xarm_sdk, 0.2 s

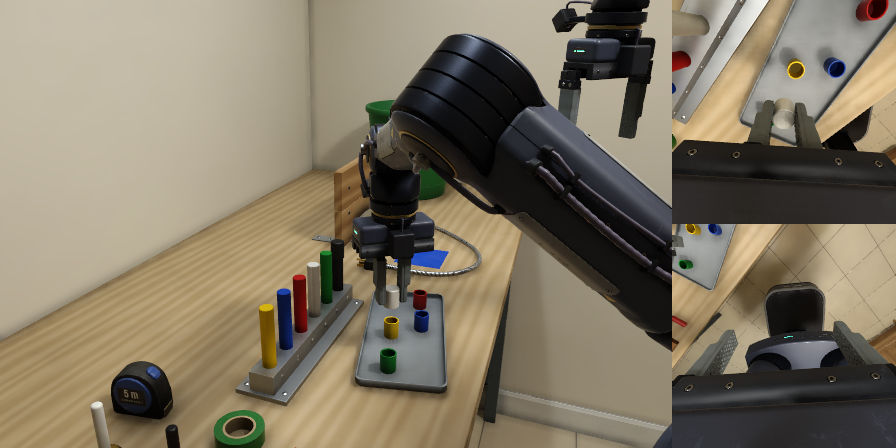R 372 60 342, 0 0 -100, 0 -100 0, 110. L 500 300 99, 0 0 -100, -21 -98 0, 23. Camera -122 700 480, 84 -42 -34, -45 -89 -1
right.set_servo_cartesian([372.0, 60.4, 342.1, 179.9, 0.1, 0.0])
right.set_gripper_position(850)
left.set_servo_cartesian([499.7, 299.6, 98.8, 180.0, -0.1, -12.3])
left.set_gripper_position(177)

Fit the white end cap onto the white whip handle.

right.set_servo_cartesian([372.4, 60.5, 341.9, 180.0, 0.1, 0.0])
left.set_servo_cartesian([526.2, 322.6, 139.8, 180.0, 0.1, -12.2])
left.set_gripper_position(2)
